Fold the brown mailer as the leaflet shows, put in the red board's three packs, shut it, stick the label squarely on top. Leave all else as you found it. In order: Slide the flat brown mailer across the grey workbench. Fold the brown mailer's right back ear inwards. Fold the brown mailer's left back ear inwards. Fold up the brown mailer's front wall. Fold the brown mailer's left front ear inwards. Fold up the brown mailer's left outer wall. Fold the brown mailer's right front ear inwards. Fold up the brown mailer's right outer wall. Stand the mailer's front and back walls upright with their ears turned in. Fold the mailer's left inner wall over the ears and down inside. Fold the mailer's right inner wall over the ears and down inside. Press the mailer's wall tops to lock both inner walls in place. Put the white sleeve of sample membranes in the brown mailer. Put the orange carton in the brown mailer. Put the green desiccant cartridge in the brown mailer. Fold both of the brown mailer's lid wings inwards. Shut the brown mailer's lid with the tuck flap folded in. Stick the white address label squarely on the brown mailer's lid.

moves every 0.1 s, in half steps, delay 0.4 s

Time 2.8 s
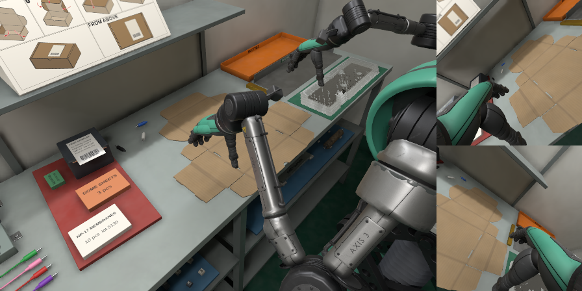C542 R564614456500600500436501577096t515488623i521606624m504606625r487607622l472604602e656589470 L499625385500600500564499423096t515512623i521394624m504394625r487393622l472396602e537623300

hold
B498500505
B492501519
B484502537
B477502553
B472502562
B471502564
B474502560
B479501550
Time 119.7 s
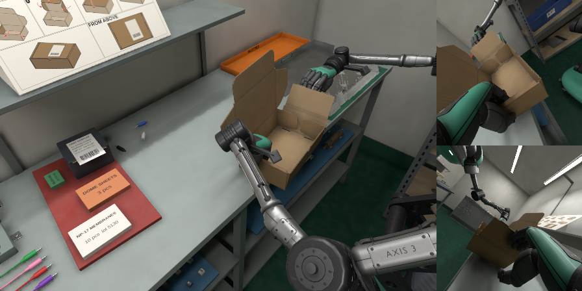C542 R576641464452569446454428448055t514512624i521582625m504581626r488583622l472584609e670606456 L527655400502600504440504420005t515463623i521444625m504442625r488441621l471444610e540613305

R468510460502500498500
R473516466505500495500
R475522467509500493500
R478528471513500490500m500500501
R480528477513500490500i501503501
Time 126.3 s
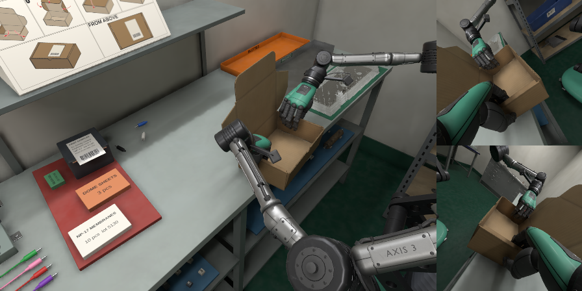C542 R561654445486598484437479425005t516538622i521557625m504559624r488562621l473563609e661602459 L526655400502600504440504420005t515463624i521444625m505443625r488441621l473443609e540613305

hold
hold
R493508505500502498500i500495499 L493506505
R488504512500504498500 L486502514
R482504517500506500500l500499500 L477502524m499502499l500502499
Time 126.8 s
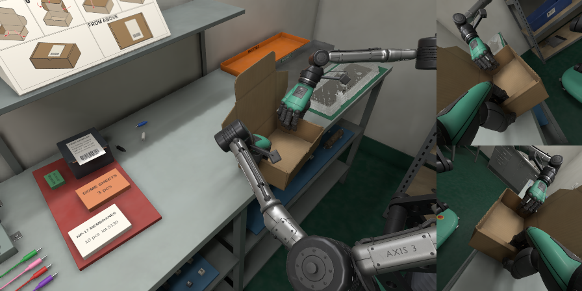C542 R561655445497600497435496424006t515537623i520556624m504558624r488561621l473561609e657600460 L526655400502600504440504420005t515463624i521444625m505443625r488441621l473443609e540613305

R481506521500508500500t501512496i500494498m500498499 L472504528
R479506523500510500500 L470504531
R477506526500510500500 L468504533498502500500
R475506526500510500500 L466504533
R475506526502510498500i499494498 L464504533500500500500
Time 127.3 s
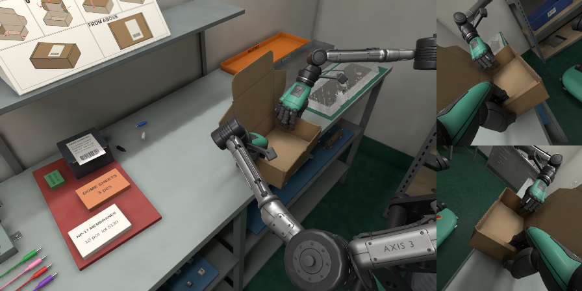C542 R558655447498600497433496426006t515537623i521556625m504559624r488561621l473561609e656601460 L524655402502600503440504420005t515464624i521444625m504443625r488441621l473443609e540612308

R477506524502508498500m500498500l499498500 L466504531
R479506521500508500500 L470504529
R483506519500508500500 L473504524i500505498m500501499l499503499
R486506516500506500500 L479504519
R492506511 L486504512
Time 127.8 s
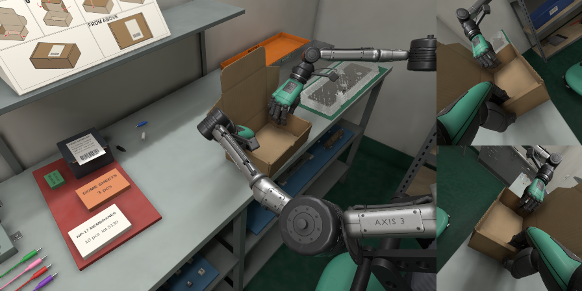C542 R553655453497600497427496432006t515537623i521556625m504559624r488561621l473562609e651601459 L515655411502600503438503421005t515464624i521445625m503443624r488441621l473442609e539607322

Re498494502
hold
hold
R500506502500502498500t502509497i500496498 Lt502490497i499503499l500503499
Rt501503500i500499500m500499500l500499500 Lt501497499i500501500m500501500l500501500
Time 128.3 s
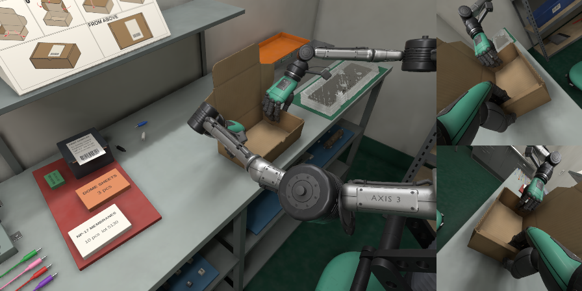C542 R549655457497600497424496435006t515537623i521556625m504559625r488561621l472562609e647601459 L510655416502600503438504421006t515464624i522445625m503442624r488441621l472441609e540600332

Rt500499500i500501500m500501500r500501500l500501500 Lt500501500i500499500m500499500r500499500l500499500
Rt500499500i500501500m500502500r500502500l500501500 Lt500501500i500499500m500498500r500498500
Rt500498500i500502500m500502500r500503500l500502500 Lt500502500i500498500m500498500r500498500l499498500
Rt500498500i500502500m500503500r500503500l500503500 Lt500502500i500498500m500497500r500497500
Rt500494500i500508500m500506500r500506500l500506500 Lt500506500i500493500m500494500r500494500l501497500
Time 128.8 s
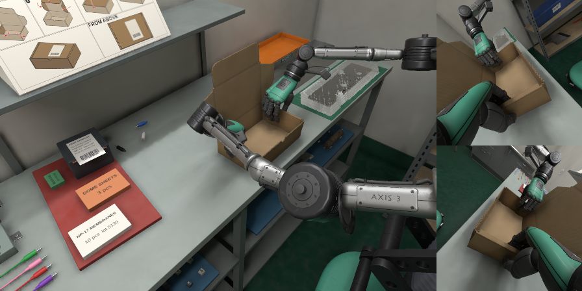C542 R548655457497600497424496435007t515536623i521557625m504559625r488561621l473562609e647601459 L510655416502600503438503421007t515465624i522444625m503442624r488440621l473440610e540600332

Rt500491501i500511500m500508500r500507501l500509500 Lt500509500i500488500m500490500r500490500l500490500
Rt500492501r500505501l500506500 Lm500492501r500493500l500491500
Rr499502500 Lt500505500m501496501l499492499
Rt500497500 Ll499497500
Rm500501500 Li499499500
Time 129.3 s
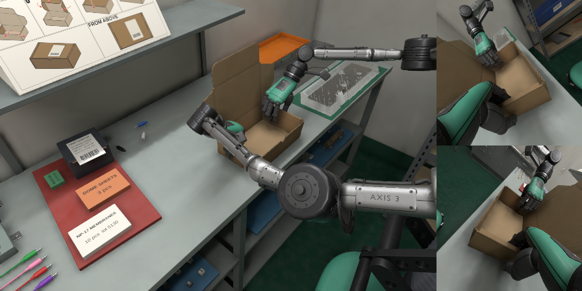C542 R548656457498600497424497436018t515531623i521563625m504565625r488568621l473568609e647601459 L509656416502600503439503421018t515470624i522438625m503436624r488435621l473436610e540601332

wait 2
R500496500 L500496500m500499500
R500476500 L500478500
R500456500 L500458500
R500446498 L502448500
R502448500 L502450498
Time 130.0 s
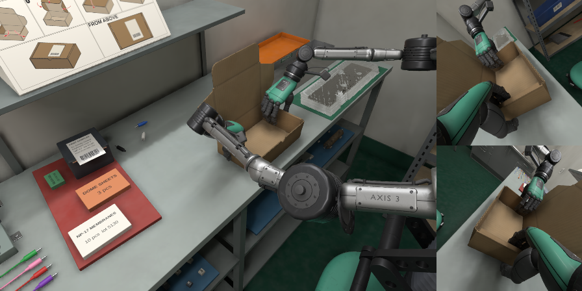C542 R549656457498600497424497436032t515524624i521570625m504570625r487571621l473573609e647601459 L509656416502600503439503421032t515477624i521430625m504430625r488429621l472427610e540601332

R504450501502498500500 L499452496500502500500
R511456504502494498500 L497456492498506500500e487478496
R522472509501488496500 L491470483496514503500
R528488512503484495500 L488486473495518505500
R522498509502488498500 L493496479496514503500
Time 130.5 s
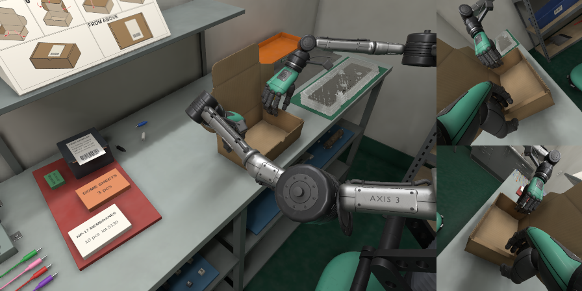C542 R549645457498600498424497436032t515524624i521570625m504570625r487571621l473573609e648598461 L509646416502600503439503421032t515477624i521430625m504429625r488429621l472427610e538599330

hold
R502500500500498498500
R500500500
hold
R500502500 L500502500
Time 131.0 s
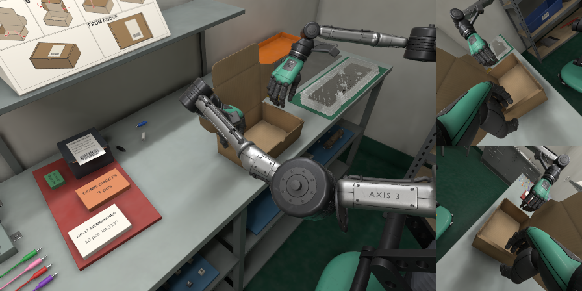C542 R553639459500600500430500429032t515524624i521570625m504570625r487571621l473573609e649595462 L507639412500600500431500428032t515477624i521430625m504429625r488429621l472427610e536595329

R500508498 L502508498
R502516498 L502516498500498500500
R502520498 L499520496
R502518498 L499518496
R500516498 L501516496
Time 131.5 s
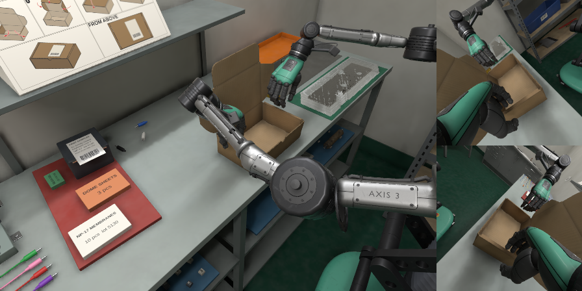C542 R554639460501600500431500428032t515524624i521570625m504570625r487571621l473573609e649595462 L507639412500600500431500428032t515477624i521430625m504429625r488429621l472427610e536594330

R502520500502498500500i500501501 L499518496m500501500
R502524502 L497520496
R505528503i500502502m500501501 L495524497
R505532503i500503502 L495528495i501500501m500500502
R505536505 L495530495
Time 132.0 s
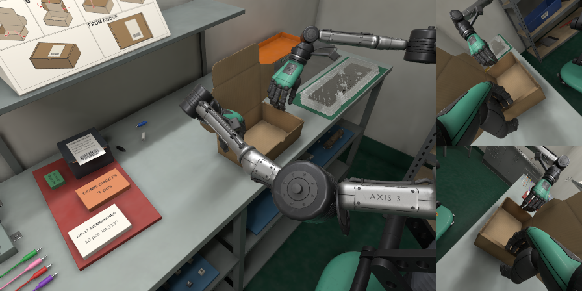C542 R554642459500600499430499428031t515524624i521569624m504570625r487571621l473573609e649596461 L508643411500600501431501427032t515477624i521430625m504429625r488429621l472427610e536596329

R503540506i500504501 L493534495i501499501
R503544506 L493536495m500499503
L491536493m500499504
Ri501505502 Li500501499
Lm500498505
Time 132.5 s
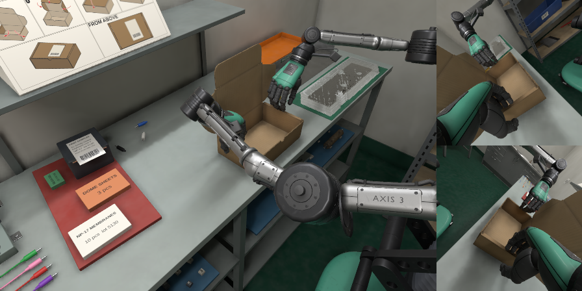C542 R554643459498600499431498428031t515524624i521569625m504570625r487571621l473573609e649596461 L508644411500600503431502428032t515477624i521429626m504430623r488429621l472427610e537597329

R505542507 Li499501499m500497505
Ri501505502m500500501 Li499501500m500496506
hold
R503544506i501505502 L491538493m500495506
R503546506m500499501 L489542492m500494506
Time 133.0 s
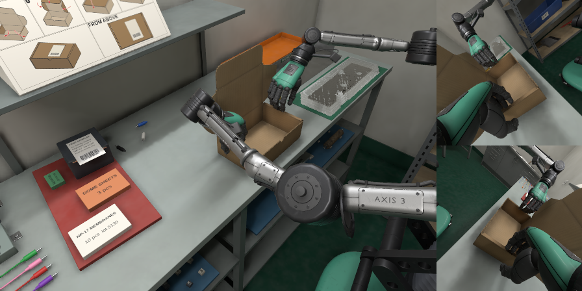C542 R554643459496600498431496428031t515524624i521569625m504571625r487571621l473573609e649597461 L508644411500600504431503428031t515477624i522429625m504432623r488429621l472427610e537597329

R505548507 L489544492m500493507
Ri501506502 L489548492
L489548492m500493507
R503550506i501506502
Rm500498501 Lm500492507
hold
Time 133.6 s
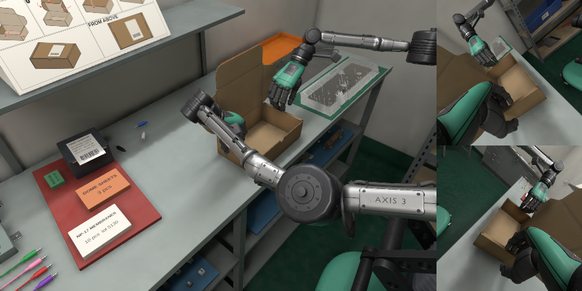C542 R554643459496600498431496428032t515524624i521569625m504571625r487571621l473573609e649597461 L508644411500600504431503428031t515477624i521429625m504431624r488429621l472427610e537597329

R503548508 L489548492
R503538508i501507502 L489540492
R503526508 L489530492m500492506
R503514506i501507502 L491522493i501501500
R503498504m500497500 L491514495m500493505
R501476504m500496499e501480508 L493502495m500494504
R503452508i500496498m500497499 L495490497i499500500
R524444529500500498500i499494498m500500499 L498472498m499495502
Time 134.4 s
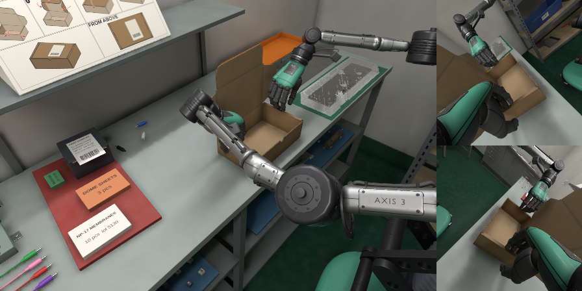C542 R554642459497600499431497428033t515524624i521570626m504572626r487571621l473573609e649597461 L508643411500600504431503428032t515477624i521429625m504430626r488429621l472427610e536597328

R550452553500498498500m500501500 L499458492m499499499
R564460567500496498500 L493468453502496500500m500503497
R567462569m500501500 L487490413506494499500m500505497e486526401
R562460568500498498500 L482504387508492499500m500506497
R560460566 L481504384510492499500
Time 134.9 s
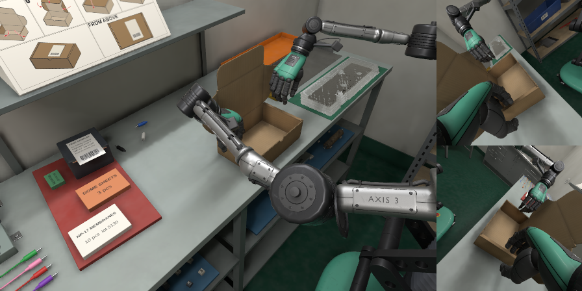C542 R556634462500600500431500427032t515524624i521572626m504569625r487571621l473573609e651592463 L506640410500600501431501428036t515477624i521430625m504423631r488429621l472427610e535596328

R562462568 L485504385508490501500m500502498
R565462569 L490500388508490503500
R567462569500500500500 L492498388507488503500
R562464562500500502500 L491498386505488503500
R538476537 L491498386505488503500e530478388
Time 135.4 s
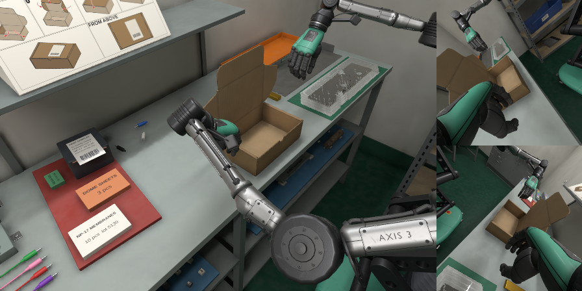C542 R573623480501600500433501426032t515524624i521570626m504570625r487571621l473573609e660586465 L503636389500600506435505424032t515477624i521430625m504429626r488429621l472427610e533601304

R514492512 L494498388503488506500
L494498388501486506500
L494496390499486506500
R500502500 L494494390495486505500
L495494400493486505500
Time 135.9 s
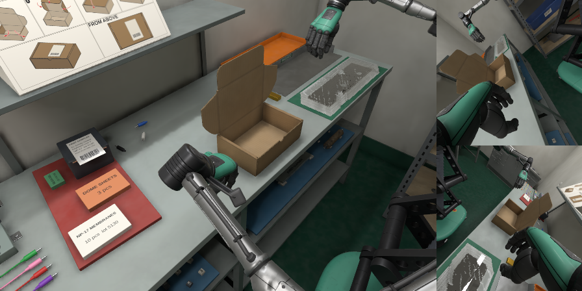C542 R588614496499600500433500426032t515524624i521570626m504570625r487571621l473573609e665581466 L500635359495599512444507418032t515477624i521430625m504430625r488429621l472427610e539601274

L497496438
hold
L498502498498500500500
hold
hold
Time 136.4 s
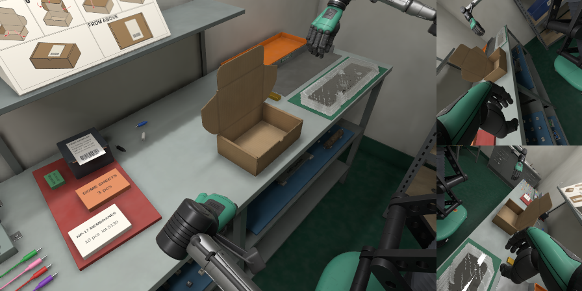C542 R588614496500600500433500426032t515524624i521570626m504570625r487571621l473573609e665581466 L498634330487599510455503411032t515477624i521430625m504430625r488429621l472427610e550584249

hold
hold
hold
L500500500
hold
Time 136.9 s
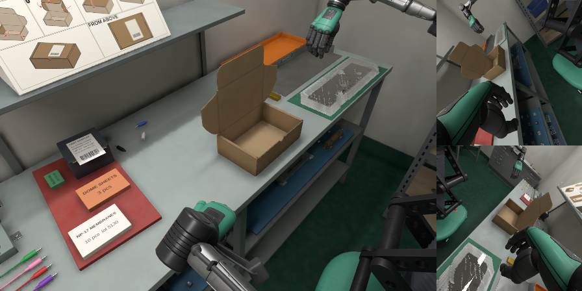C542 R588614496500600500433500426032t515524624i521570626m504570625r487571621l473573609e665581466 L498634328487599508456501410032t515477624i521430625m504430625r488429621l472427610e551580247

R502500498
hold
R500500500
Lt500502501i500496500m500499500
Lt500515502i501481499m500489501r500496501l500499500
Lt500535498i500465495m500471498r499479500l499489499
Lt500549487i500453486m500456491r499458494l499476495
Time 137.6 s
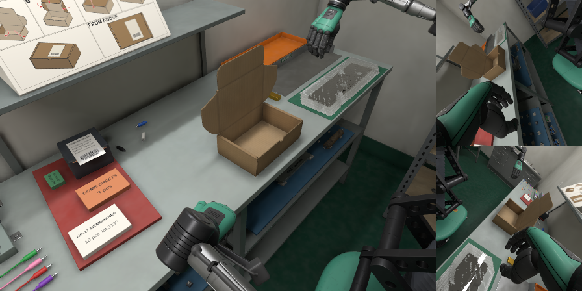C542 R588614496500600500433500426032t515524624i521570626m504570625r487571621l473573609e665581466 L498634328487599508456501410032t515477624i521430625m504430625r488429621l472427610e551580247

Lt500542482i500461483m500455484r500453485l497459482
Lt500524484m500471486r501467486l498465481
Lm500486491l500480485
Lt501503497i500497498r500492495l500490490
Ll500494493
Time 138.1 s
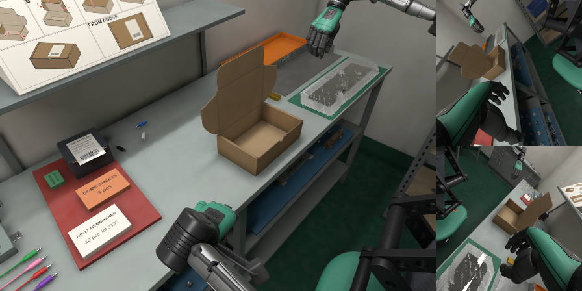C542 R588614496500600500433500426032t515524624i521570626m504570625r487571621l473573609e665581466 L498634328487599508456501410096t515512623i521393620m504400623r487406621l471414608e551580247

Lt500501499 B501502498
Lr500499499 B504510493
B509521485
B515531477
B520540470
